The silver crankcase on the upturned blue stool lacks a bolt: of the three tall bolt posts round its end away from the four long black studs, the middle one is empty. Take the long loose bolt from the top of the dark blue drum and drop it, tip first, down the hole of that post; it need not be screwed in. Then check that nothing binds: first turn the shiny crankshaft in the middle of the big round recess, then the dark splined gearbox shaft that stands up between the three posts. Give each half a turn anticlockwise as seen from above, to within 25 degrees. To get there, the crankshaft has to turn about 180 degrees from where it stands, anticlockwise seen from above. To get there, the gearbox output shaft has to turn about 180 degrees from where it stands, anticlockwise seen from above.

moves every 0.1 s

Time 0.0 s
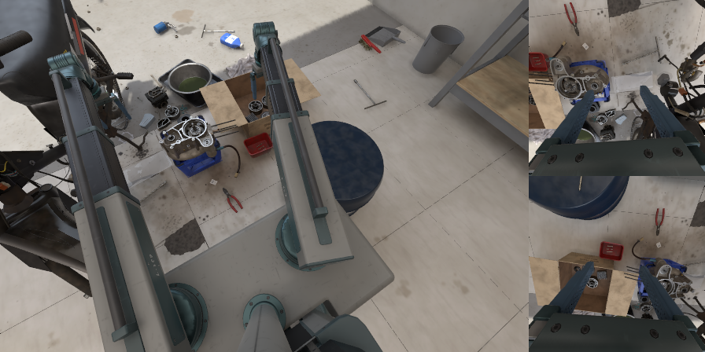C564 R501675429501600500414500449080e506612405 L359675392500600500414500449080e372612370

R500498499 L500498499
R503498498500503501500 L499498500501500501500
R507498495500508503500 L497498502503500502500
R512498492499515506500 L494498503505499502500
R517497489498520508500 L491497504506499503500
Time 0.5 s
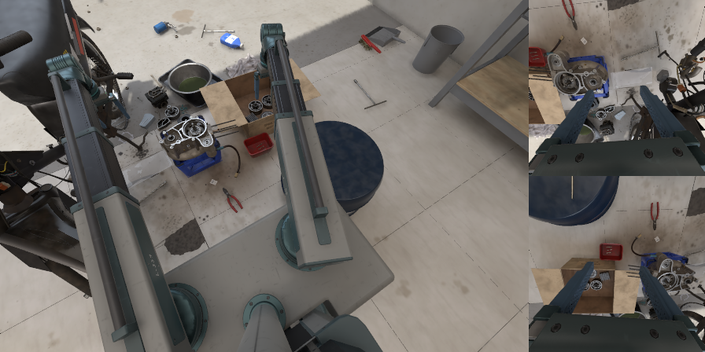C564 R504675428496600499408496461080e511612403 L357675393498600504414500449080e372612369

R519496487498523509500 L491497505507499504500
R519496486498524510500 L491496505507499505500
R518495486497524510500 L490495505507499505500
R518494487496524510500 L490495505508500505500
R517493487496524510500 L490494505508500504500
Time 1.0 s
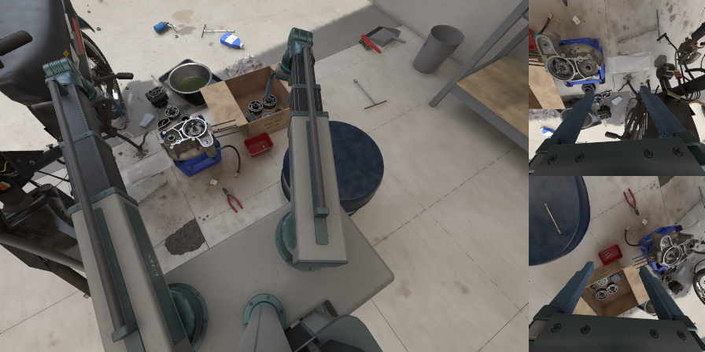C564 R515673420475597501404475510080e529612396 L351673397488598519415500448080e372612364

R516493487496523510500 L490494505507499504500
R515492487496523510500 L490493504507499505500
R515491488495523510500 L490492504508499505500
R514490488495523510500 L490492504507499504500
R514490488495523510500 L491492504507499504500
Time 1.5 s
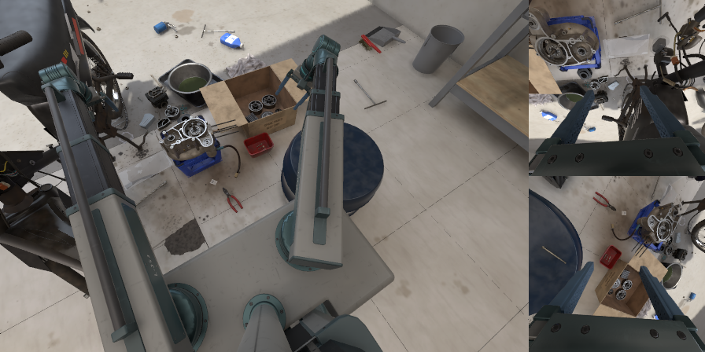C564 R523669413458591507424461553080e544612385 L346670400480593531416500446080e372612359

R514489487495522511500 L491491504507499505500
R514488487494522511500 L491490503507499505500
R513487488494522512500 L491489503507499505500
R513486488494522512500 L491489502508499505500
R513486488494521512500 L491489502507499504500
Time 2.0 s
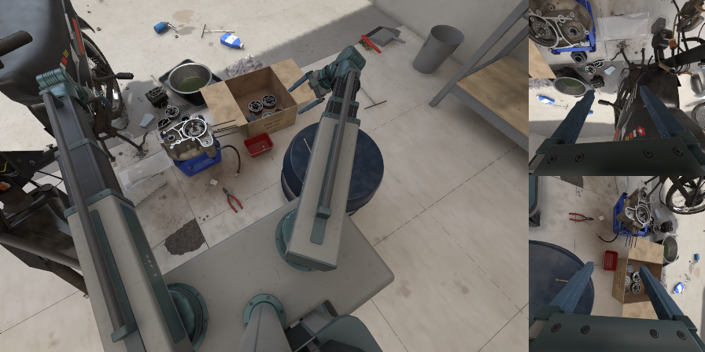C564 R529660406444581518462456582080e556609372 L339663398471585543418500443080e372609351

R513486488493521513500 L491489502507499505500
R513485488493521513500 L491488502507500505500
R513484488493521514500 L491487501507500505500
R513482488493520515500 L491487501508499505500
R513482488493519515500 L492486501508499505500
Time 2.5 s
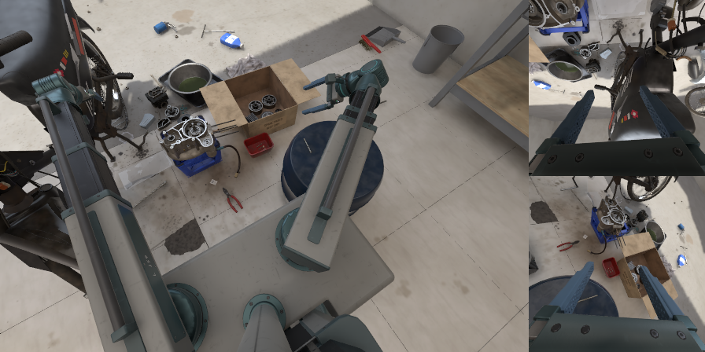C564 R536652400434568532509465593080e566609358 L334657399462576553418500442080e372609346

R513482488494519515500 L493486500507499505500
R512481488494519515500 L493486500507499505500
R513480488493519516500 L492485500507499505500
R513480488493518517500 L492485499507499505500
R512481488494516516500 L493485499507499504500
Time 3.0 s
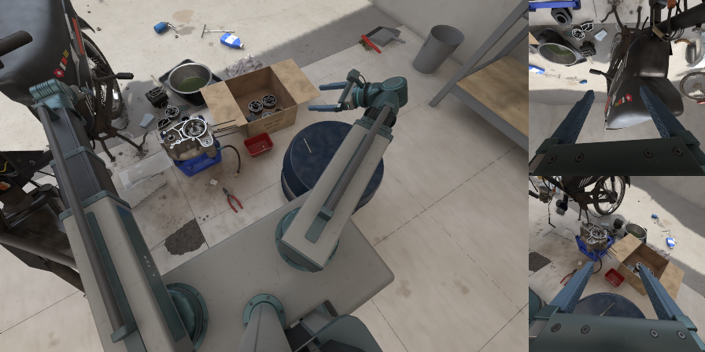C564 R543642393430553548549486586080e573609344 L330650400455565562419500441080e373609341

R511483489495514514500 L494487499506499504500
R508486491496511511500 L496489499504500503500
R506489494498507508500 L497492499503500502500
R503493497499504505500 L498495499
R501497498
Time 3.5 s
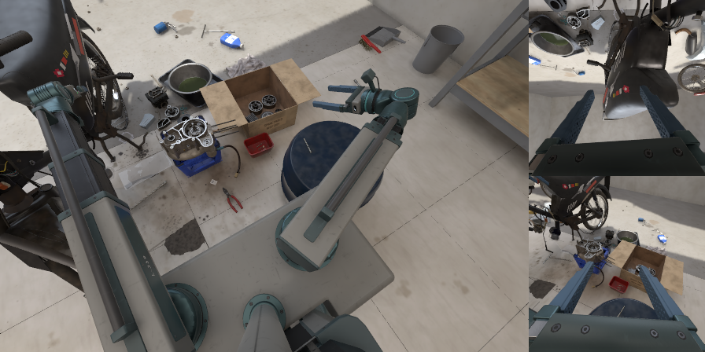C564 R547637390430544556563500578080e575609335 L328646399452559565420500441080e373609338

hold
L500498499500500500500
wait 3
L500498499
hold
L500498499500500500500
hold
hold
R505499511500506500500
R509499523500512500500
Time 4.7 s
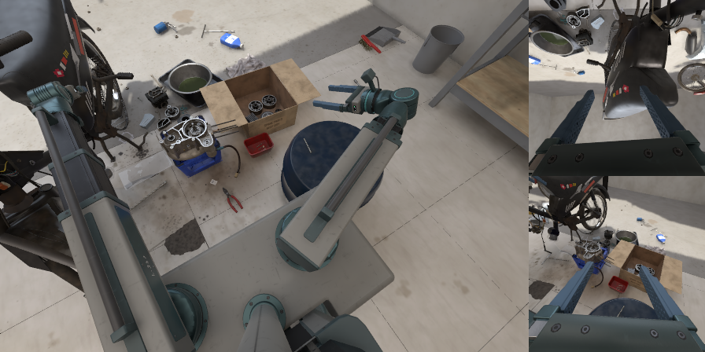C564 R547637391431544557564500577080e575609336 L328646399452559565420500441080e373609338

R511499526500514500500
R511498523500514500500
R507498514500509500500
hold
hold
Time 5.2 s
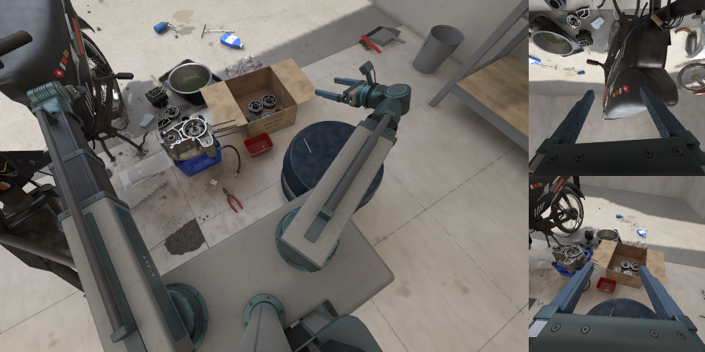C564 R552637402444545570578500562080e572609338 L328646399452559565420500441080e373609338

R500498499
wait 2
R500499499
R500502499e499503499 L500502499e501503500
R500506499e499508499 L501506499e501508500
R500510499e500512499 L500510500e501512500
R500513499e500516499 L500513500e500516500
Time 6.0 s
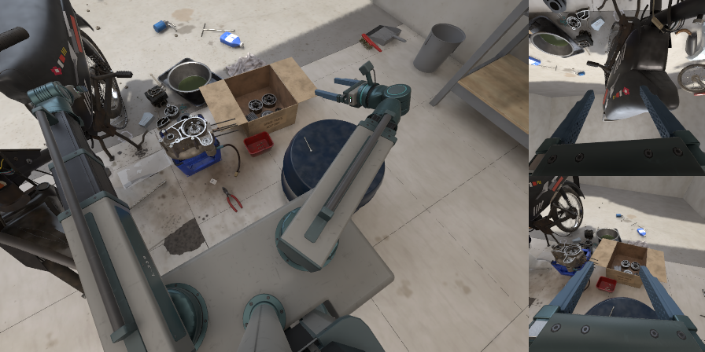C564 R552640402445545570579500562080e573611338 L328648400452559565419500441080e374611339

R500517500e499518500 L500517499e500518500
R500521500e499520500 L500521499e500520500
R500524499e499522500 L500524499e499522501
R500525499e499522500 L500526500e499522502
R500524499e499521500 L500524500e499521501
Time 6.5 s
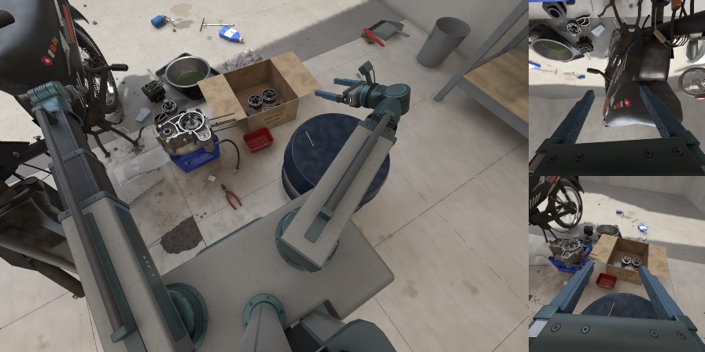C564 R552641401445546570579500562080e572610337 L328650400453560565419500441080e373610339

R500523499e499522500 L500523499e500522500
R500523499e499522500 L500523499e500522500
R500523500e499521500 L500523499e500521500
R500524500e499521500 L500524499e500521501
R501523499e499521500 L500524499e500521501
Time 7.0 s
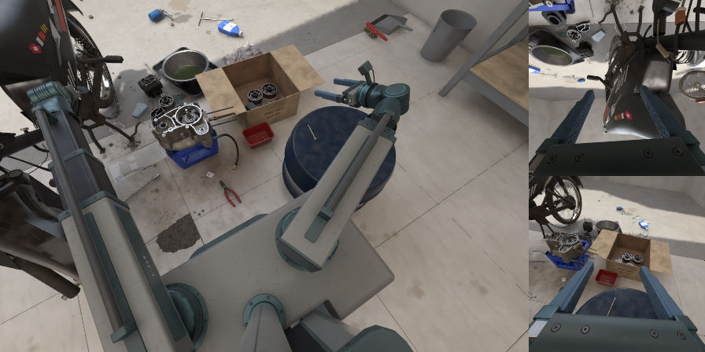C564 R553637406445546570579500562080e573607342 L329646404453560564419500441080e374607343

R501523499e500521499 L500523500e500521501
R500523499e499521500 L500523500e500521500
R500523500e499521500 L500523499e500521500
R500521500e499521499 L500522499e501521499
R500522499e499522499 L500522499e501522500
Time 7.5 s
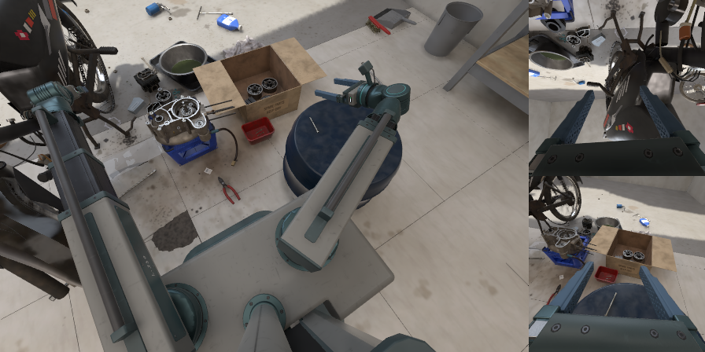C564 R553639401446546570579500561080e572610337 L329648401453560565419500442080e373610340

R500523499e499522499 L500523500e500522500
R500523499e499521499 L500523500e500521501
R500522499e499521499 L501523500e500521500
R500522499e499522499 L501522499e501522500
R500524500e499522500 L500524499e500522500
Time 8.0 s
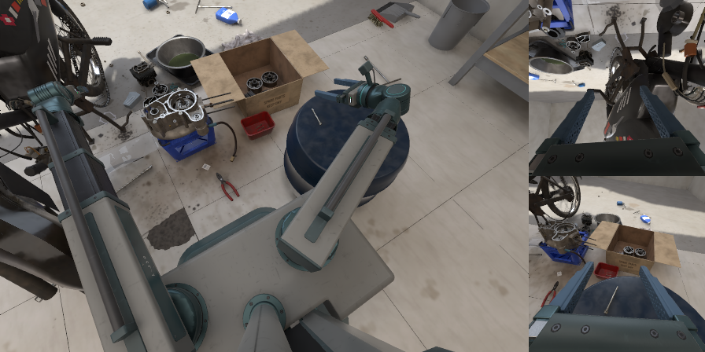C564 R548637399445546570579500561080e568608335 L324646399453560565419500442080e369608338

R500523500e499521500 L500523499e499521500
R500523500e499522500 L500523500e499522500
R500523499e499521499 L500523500e500521501
R500523499e499522499 L500523500e500522500
R500523499e499521499 L500523499e500521500
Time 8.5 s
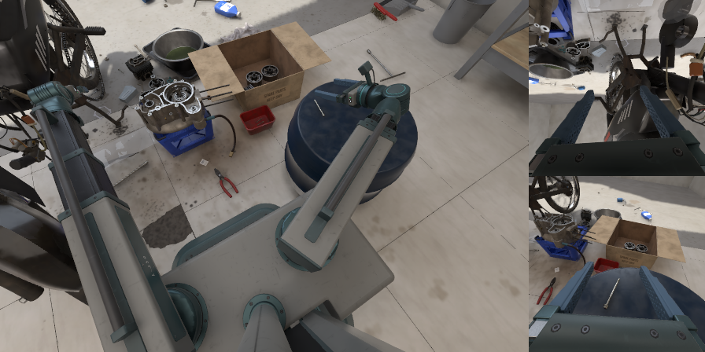C564 R551640405445546570579500562080e571610341 L327649404453560565419500441080e372610343

R500522500e499521500 L500523499e500521500
R500522500e499521500 L500522499e500521500
R500522500e499522499 L500522500e500522500
R500520499e500521499 L500520500e500521500
R500517499e500521498 L500517500e501521498
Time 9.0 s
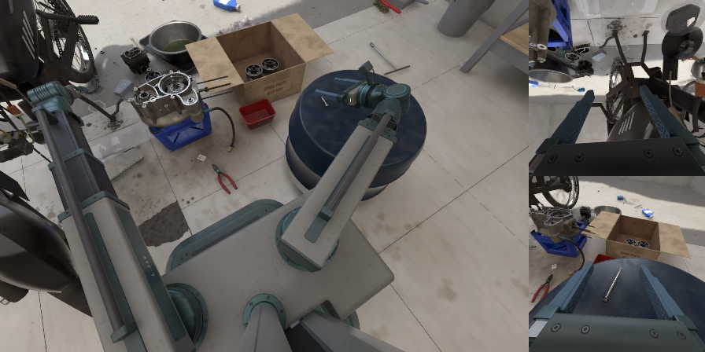C564 R552640403445545570579500561080e572611339 L329649403453559565419500442080e373611342

R500512499e500516498 L500512499e501516498
R500507500e500510499 L500507499e500510499
R500503500e500505499 L500503500e500505500
Re500503499 Le500503500
hold
hold
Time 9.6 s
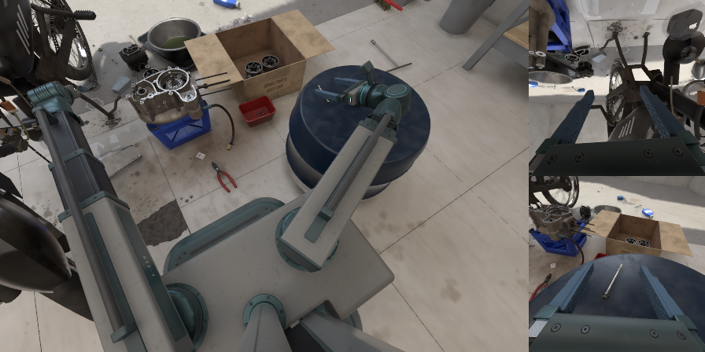C564 R551637402445545570579500562080e571609337 L327646401452559565419500441080e372609339

R500505496498500498480 L500499499
R500511494496500496500
R500514496494500495500
R500515499494500495500
R500512500495501496500
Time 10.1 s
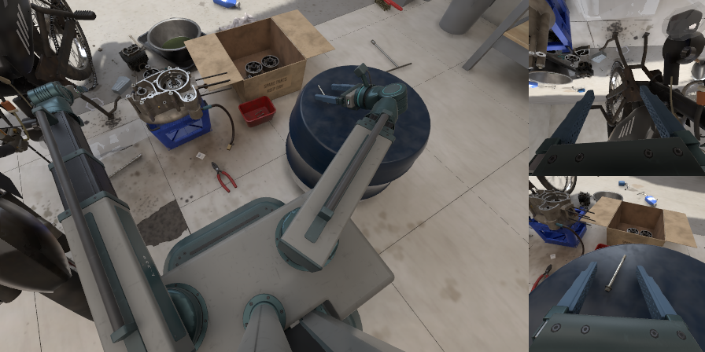C564 R551643400448554566579500562060e569609338 L327646400452559565419500441080e372609339

R500508499497501497500
R500504499
hold
R500502500500500500460
R500502501500500499460 L500499500
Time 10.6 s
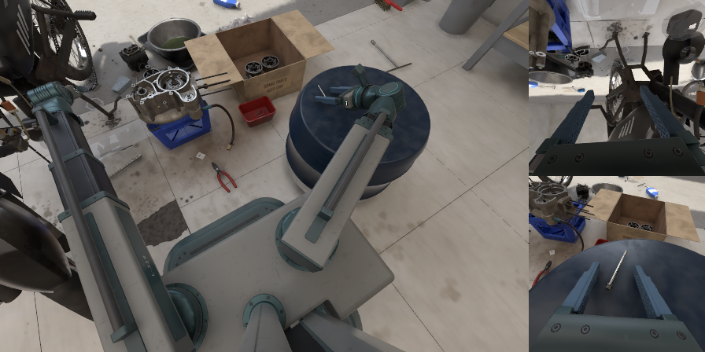C564 R551645400450557565579500561060e568609339 L327646401452559565419500441080e372609339

R500502500500500499460
hold
R500502500500500499460
R500502500500500499468
hold
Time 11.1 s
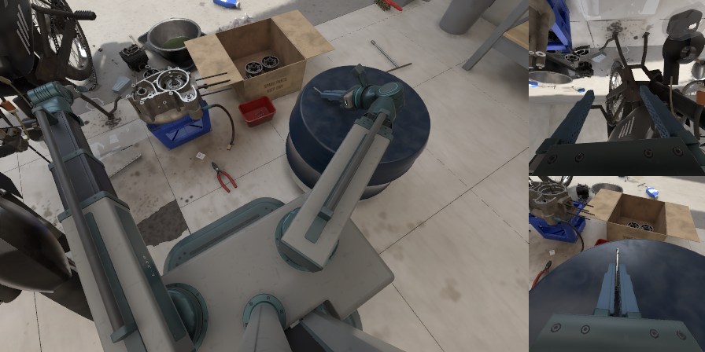C564 R550645400450557565579500561005e568609339 L327646401452559565419500441080e372609339

hold
R501502501
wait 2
R496492508505499501500
R489482516511498503500
R480477524515495499500
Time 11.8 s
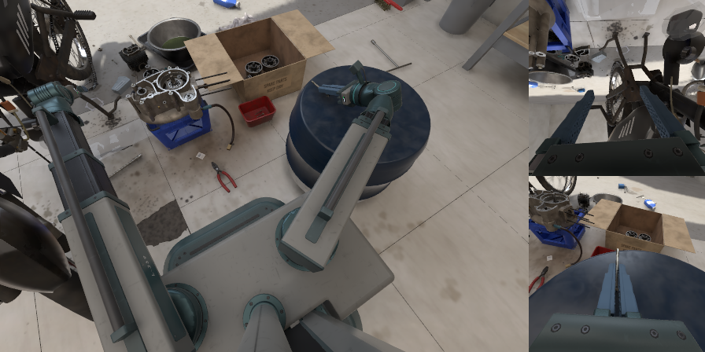C564 R547640405448550569578495563004e567609340 L327646401452559565419500441080e372609339

R475480530518493493500
R472488531517491487500
R471497529515491482500
R469500527514491480500
R468500525514490480500
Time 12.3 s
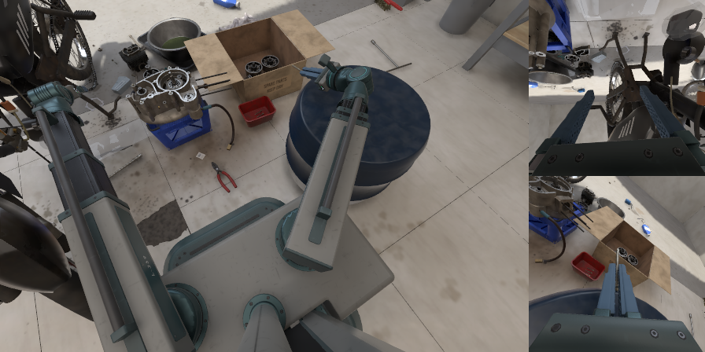C564 R532637420448545573561459568004e556609351 L327646400452559565419500441080e372609339

R467500524514490480500
R466499523514490480500
R464498522514490480500
R463497520514490481500
R461495518515489481500
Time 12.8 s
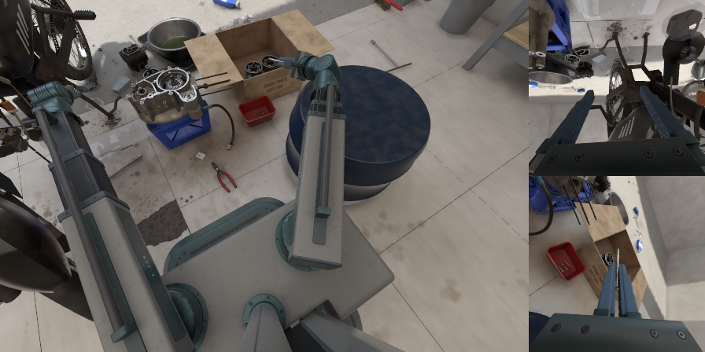C564 R511637433451544575521422559004e540609361 L327646400452559565419500441080e372609339

R460494517515489481500
R457495516514489481500
R453496515514489481500
R449498514513487481500
R445501513511486482500
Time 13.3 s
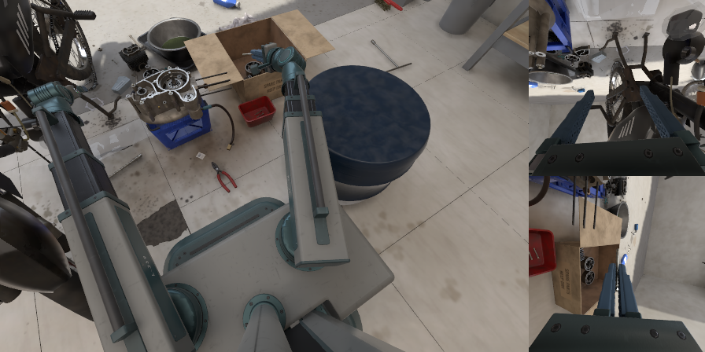C564 R488636441451543576482410539004e520609369 L327646400452559565419500441080e372609339

R442503511510485482500
R440505509509484482500
R439505506509484483500
R438504504509484484500
R439504502510485484500
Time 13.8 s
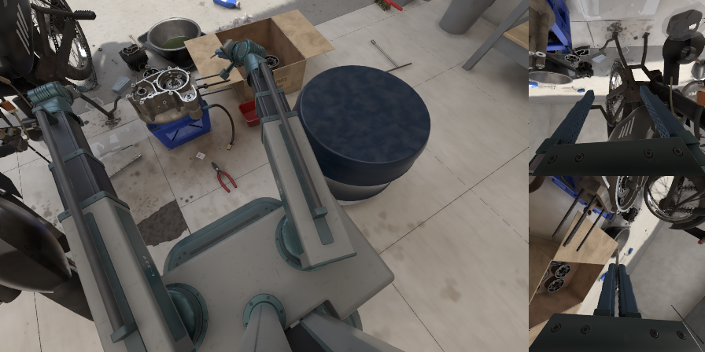C564 R451639446444548567441419509004e496609379 L327646400452559565419500441080e372609339

R439504500510485485500
R439503497510485486500
R439502494511485486500
R439502492511485487500
R439501490511485487500
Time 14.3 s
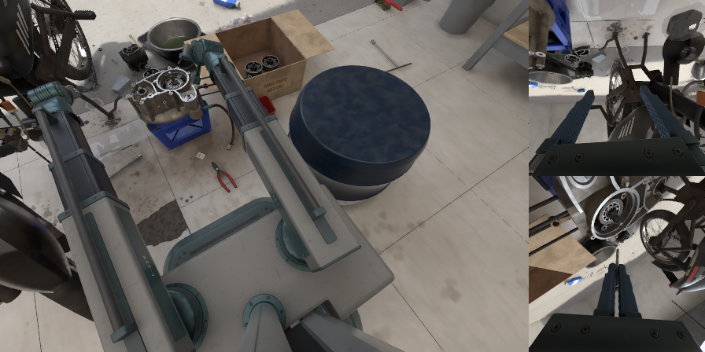C564 R417642443440551561424440475004e469609384 L327646400452559565419500441080e372609339

R439501488511485488500
R440501485511486488500
R441501483510486489500
R441503481509486489500
R443510480504486489500
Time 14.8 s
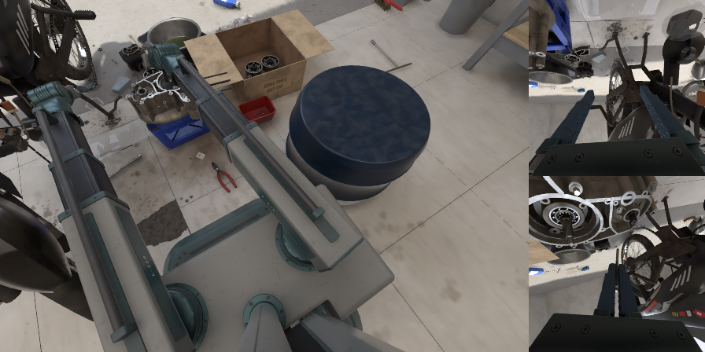C564 R384644434436555554424466445004e442609382 L327646400452559565419500441080e372609339

R447517479498486489500
R454520479494487490500
R463519480493489491500
R474514484494492493500
R484509489496495495500
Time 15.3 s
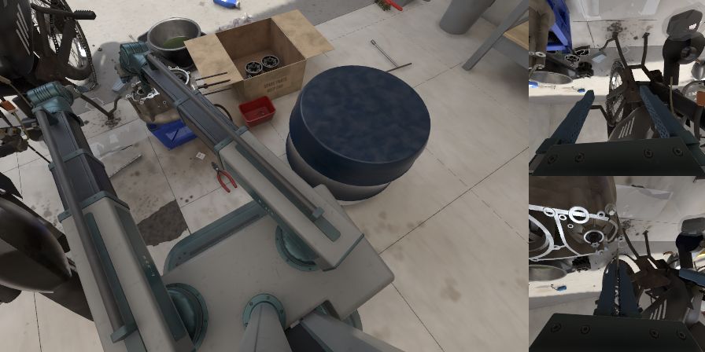C564 R365655424439571536430472434004e421610384 L329647401453559566418500442080e373610339

R492503494
hold
hold
hold
R500503499497499498500
R499508498495498496500
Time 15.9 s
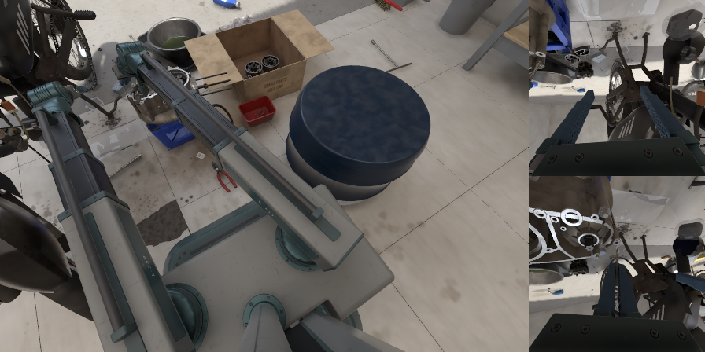C564 R362655423440573532431472433004e417609386 L327646400452559565419500441080e372609339

R498507500495498496500
R499505501496499497500
R499503501498499498500
R500502500499499498500
R500500501
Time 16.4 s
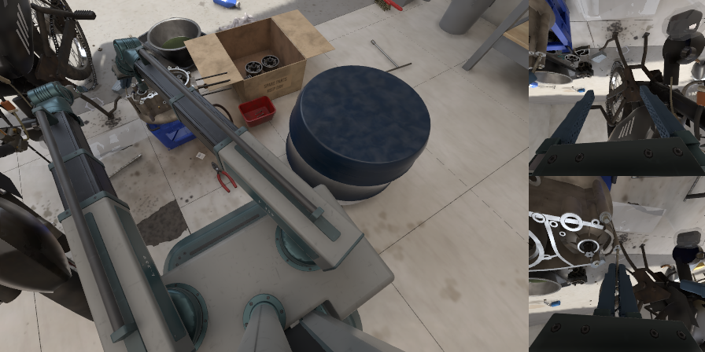C564 R361658423444579525431472433004e414609390 L327646400452559565419500441080e372609339

R501500501
R501500501
R501500501500500500500
R501499501499500500500
R501500501
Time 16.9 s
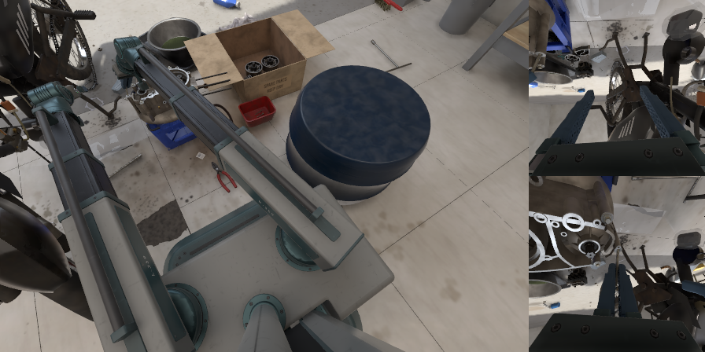C564 R361659424444579524431472433004e414609391 L327646400452559565419500441080e372609339

R500500500501500499500
R499501499502499497500
R498501497506498495500
R497500495510498494500
R497500495511497492500
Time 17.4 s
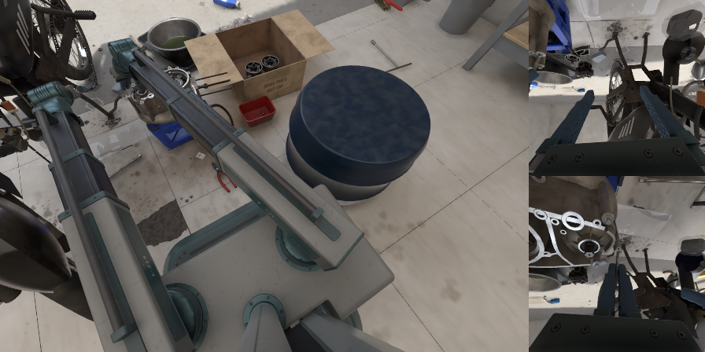C564 R361660423448581528431480430004e410609387 L327646400452559565419500441080e372609339

R497501496509496492500
R498500498505498495500
hold
hold
hold
hold
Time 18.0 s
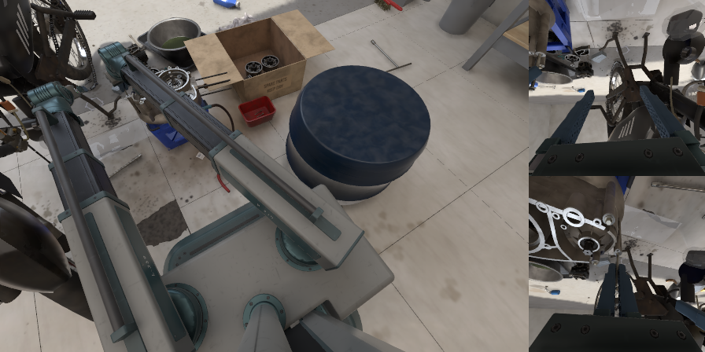C564 R361661422455582536431494428004e408610383 L329647401453559566418500442080e373610339

R499500499501499498500
R498503499502498495500
R498504500501499494500
R498504500499499496536
R499502500499499498500
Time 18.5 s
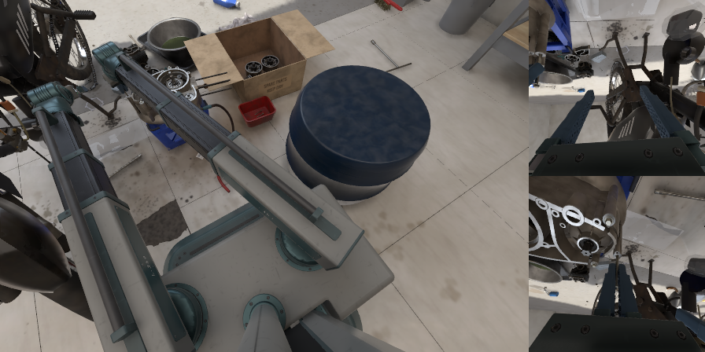C564 R361663422460585536432499426004e404610383 L329647401453559566418500442080e373610339

hold
hold
hold
hold
hold
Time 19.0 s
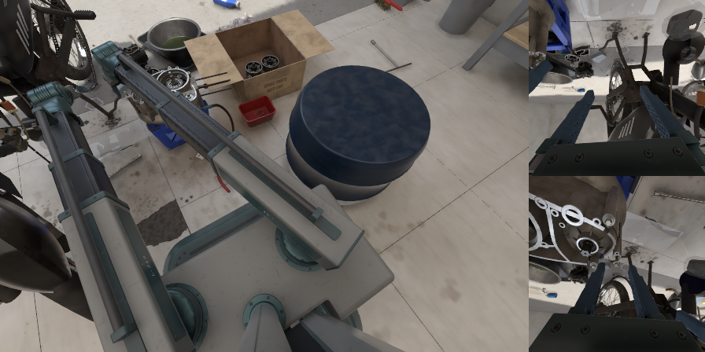C564 R358663422461585534434500425040e402609385 L327646400452559565419500441080e372609339

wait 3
R500497500 L500496500
R500493500e500495500 L500492500e500495500
R501490500e500492500 L500489500e500492500
R501491500e500493500 L501491499e500493500
L501495499500500500500
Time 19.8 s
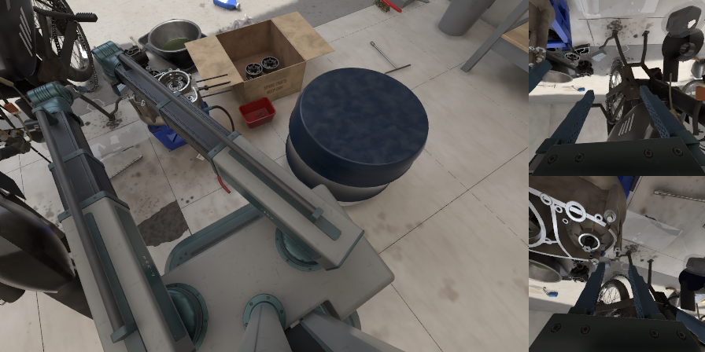C564 R361663425461585535434500425040e404610387 L330647403453559566419500442080e374610342

hold
L500498500
hold
R500498500500500500504
R506496502500502501500
R517494504501505504500
R531490507502509507500
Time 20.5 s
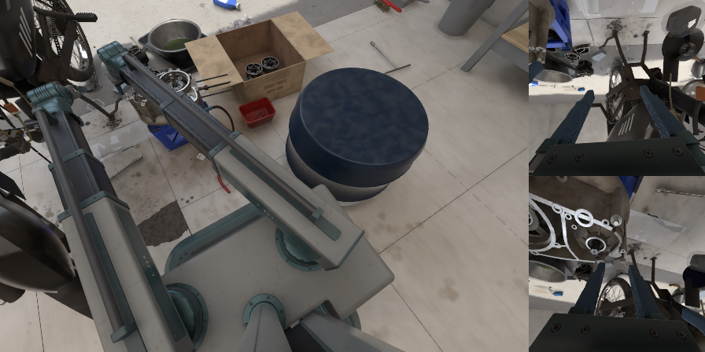C564 R363663424460584537431498428040e407610384 L328647402453559566419500442080e373610340

R542487510503512509500
R548489514502513508500
R549494517498514506500
R548500520495514503500
R548505522493514500500
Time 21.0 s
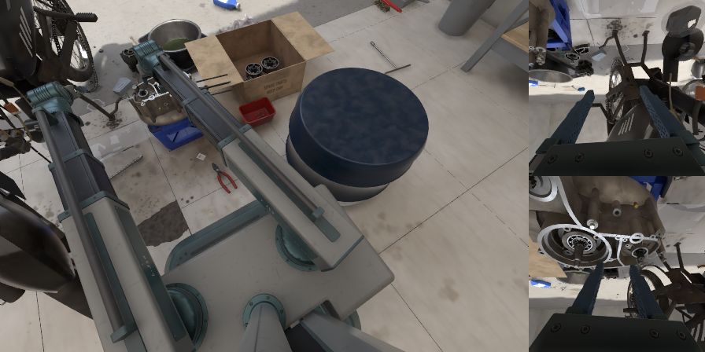C564 R390660434460580546416488447044e431610387 L330647404453558566419500442080e374610342

R544508523491514499500
R539510521489513498500
R525512517487511496500
R506514514486509493500
R495514511485507492500
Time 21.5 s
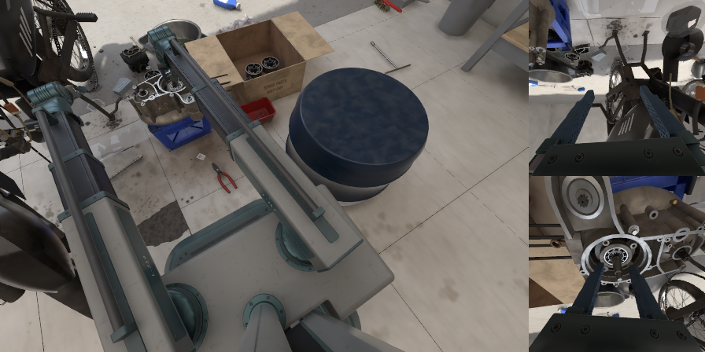C564 R405668445477592532405486472044e436610403 L330647404453559566419500442080e374610342

R494512508485507492500
R496509505485507492500
R498507502485507491500
R500504500486507492500
R500501499489506493500
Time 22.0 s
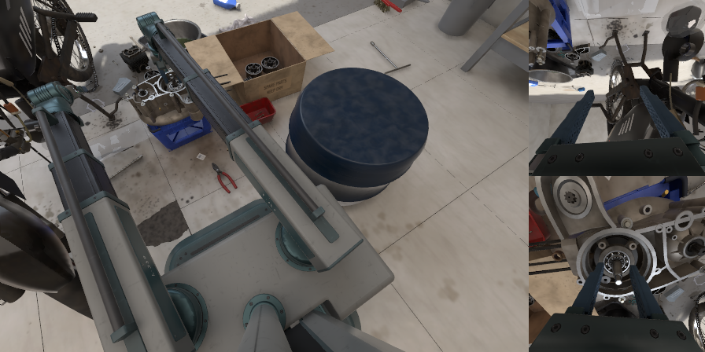C564 R403673445494600508401495488044e422610419 L328647401453559566419500442080e373610340

R500499499491504494500
R500498499494503496500
R501498500497502498500
hold
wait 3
R499498500
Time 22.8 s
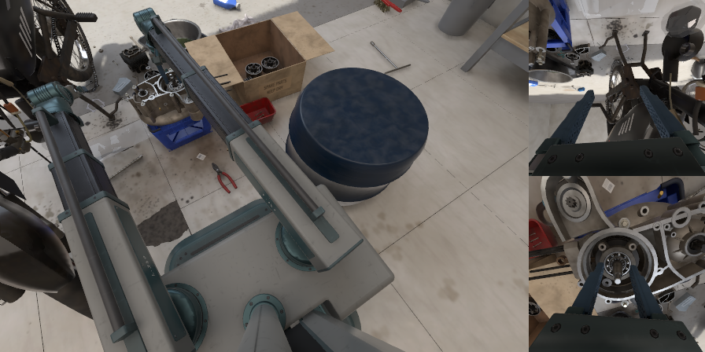C564 R403673445500600500400500493044e418610425 L328647401453559566419500442080e373610339

R498498500500500500460
R499498500500500500460
R500498500500500500460
hold
hold
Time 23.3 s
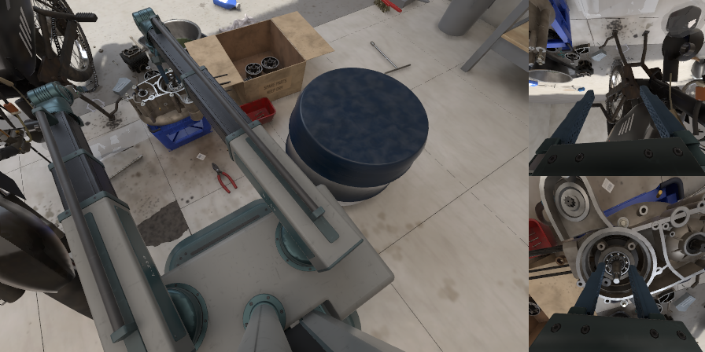C564 R402673445500600500400500493033e417610425 L328647401453559566419500442080e373610339

R500498500500500500467
hold
hold
R500498500500498500500
R500498500500489500500
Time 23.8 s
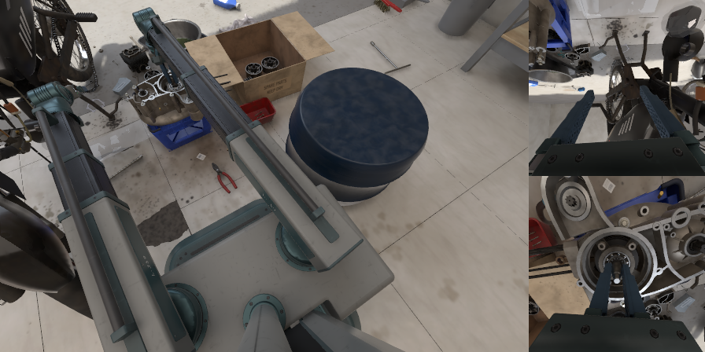C564 R402673445500600500401500489017e417610425 L328647401453559566419500442080e373610339

R500498500500478500500
R500498500500465500500
R499498500500455500500
R499498500500451500500
R499498500500449501500
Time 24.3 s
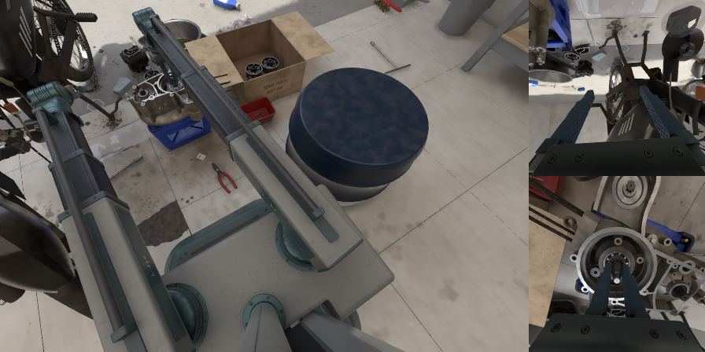C564 R402673445501600500436500423017e417610426 L328647401453559566419500442080e373610339

R499498499501450501500
R499498499501450501500
R499498499500450500500
R499498499500449500500
R499498499500450500500
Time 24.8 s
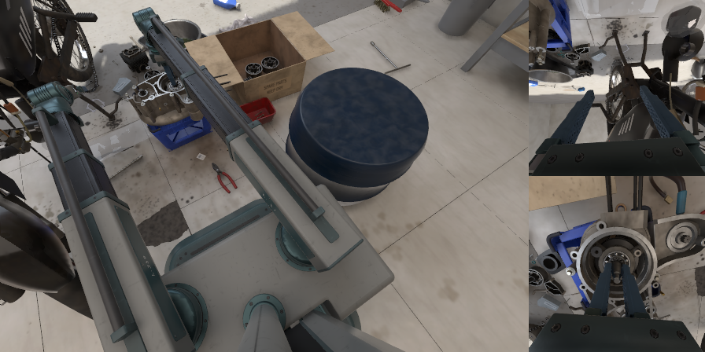C564 R403673445501600500518500402017e417610425 L328647401453559566419500442080e373610339

R499498499500450501500
R499498499500450501500
R499498498500450501500
R499498498500449500500
R499498498500451500500
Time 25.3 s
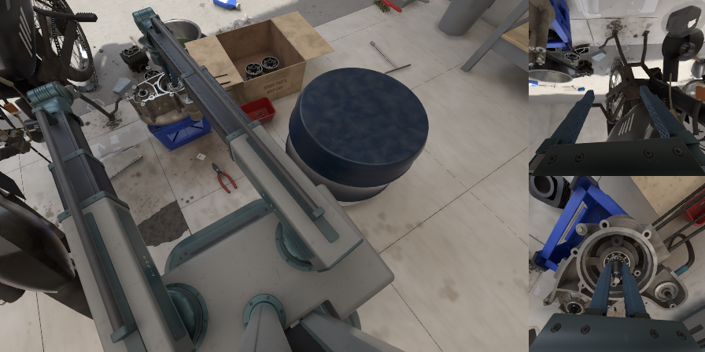C564 R402673445500600500595500468017e417610426 L328647401453559566419500442080e373610339

R499498498500458501500
R499498498500468501500
R499498498500482500500
hold
hold
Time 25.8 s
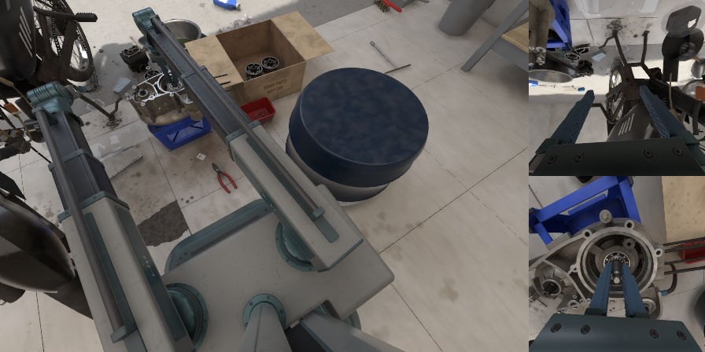C564 R402673445500600501600500507017e417610425 L328647401453559566419500442080e373610340

R500498498499500500527
hold
hold
hold
hold
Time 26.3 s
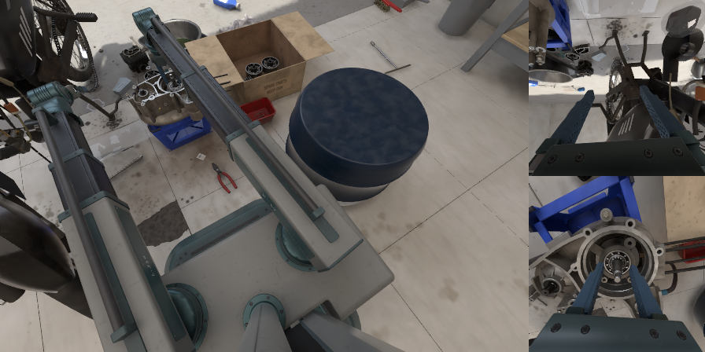C564 R402673445500600500600500507044e417610425 L328647401453559566419500442080e373610339

R500498500
R500498500501501501500
R500497500507502505500
R501495499513504510500
R502489497520507516500
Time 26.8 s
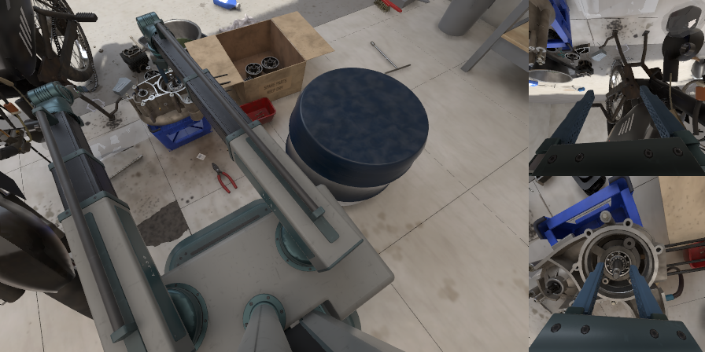C564 R402673445493599510600507504044e422610419 L328647402453559566419500442080e373610340

R502481495523511520500
R500478490517519521500
R497480485508526522500
R495483482501529522500
R495485482498529522500
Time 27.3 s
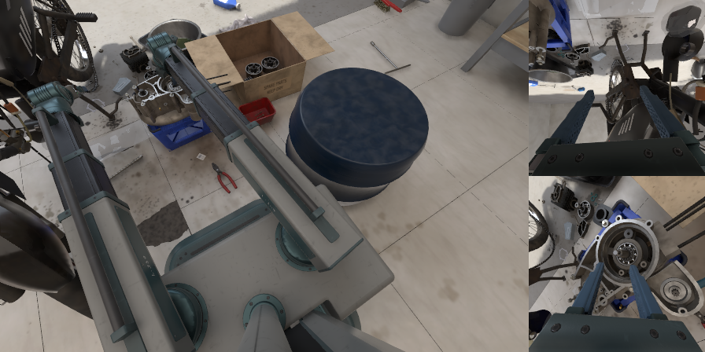C564 R402663440467584543581548467044e437610395 L330647404453558566419500442080e374610342

R493488485494529521500
R490492487490529521500
R487495490488529519500
R486498493486529518500
R485499494485529518500
